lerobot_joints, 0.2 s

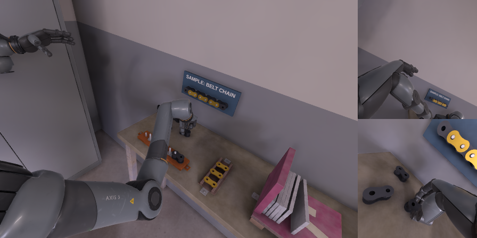R joints 27 34 -5 80 19 -70 26, 676 -421 26, 0 0 -100, 95 -32 0, 21, tips 16 26 124, 25 64 125, 6 63 125, -13 40 66. L joints 46 73 -47 97 8 27 139, 628 126 365, -3 -98 -19, -92 10 -39, 96, tips 17 13 122, 29 -106 123, 6 -107 125, -18 -107 121. Torso joints 647. Base. Camera 33 -461 568, 80 10 -60, 20 -97 10
{"right_j1.pos": 27.0, "right_j2.pos": 33.5, "right_j3.pos": -5.5, "right_j4.pos": 79.6, "right_j5.pos": 19.2, "right_j6.pos": -70.4, "right_j7.pos": 26.3, "right_grip.pos": 22, "right_thumb_x.pos": 16.3, "right_thumb_y.pos": 26.1, "right_thumb_z.pos": 123.7, "right_index_x.pos": 25.0, "right_index_y.pos": 63.9, "right_index_z.pos": 124.6, "right_middle_x.pos": 5.6, "right_middle_y.pos": 63.5, "right_middle_z.pos": 124.6, "right_ring_x.pos": -13.1, "right_ring_y.pos": 40.4, "right_ring_z.pos": 66.4, "left_j1.pos": 45.7, "left_j2.pos": 72.8, "left_j3.pos": -47.5, "left_j4.pos": 97.4, "left_j5.pos": 8.3, "left_j6.pos": 27.2, "left_j7.pos": 138.9, "left_grip.pos": 100, "left_thumb_x.pos": 16.8, "left_thumb_y.pos": 12.6, "left_thumb_z.pos": 122.0, "left_index_x.pos": 29.1, "left_index_y.pos": -106.0, "left_index_z.pos": 123.5, "left_middle_x.pos": 5.6, "left_middle_y.pos": -106.9, "left_middle_z.pos": 124.6, "left_ring_x.pos": -18.0, "left_ring_y.pos": -107.0, "left_ring_z.pos": 121.0, "t1.pos": 647.4, "forward.pos": 0.0, "left.pos": 0.0, "turn_left.pos": 0.0}

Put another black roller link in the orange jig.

{"right_j1.pos": 27.0, "right_j2.pos": 33.5, "right_j3.pos": -5.5, "right_j4.pos": 79.6, "right_j5.pos": 19.2, "right_j6.pos": -70.4, "right_j7.pos": 26.3, "right_grip.pos": 4, "right_thumb_x.pos": 17.3, "right_thumb_y.pos": 37.1, "right_thumb_z.pos": 121.7, "right_index_x.pos": 25.0, "right_index_y.pos": 57.9, "right_index_z.pos": 123.6, "right_middle_x.pos": 5.6, "right_middle_y.pos": 61.5, "right_middle_z.pos": 123.6, "right_ring_x.pos": -13.1, "right_ring_y.pos": 40.4, "right_ring_z.pos": 63.4, "left_j1.pos": 45.7, "left_j2.pos": 72.8, "left_j3.pos": -47.4, "left_j4.pos": 97.4, "left_j5.pos": 8.3, "left_j6.pos": 27.2, "left_j7.pos": 138.9, "left_grip.pos": 100, "left_thumb_x.pos": 16.8, "left_thumb_y.pos": 12.6, "left_thumb_z.pos": 122.0, "left_index_x.pos": 29.1, "left_index_y.pos": -105.9, "left_index_z.pos": 123.5, "left_middle_x.pos": 5.6, "left_middle_y.pos": -106.9, "left_middle_z.pos": 124.6, "left_ring_x.pos": -18.0, "left_ring_y.pos": -107.0, "left_ring_z.pos": 121.0, "t1.pos": 647.4, "forward.pos": 0.0, "left.pos": 0.0, "turn_left.pos": 0.0}
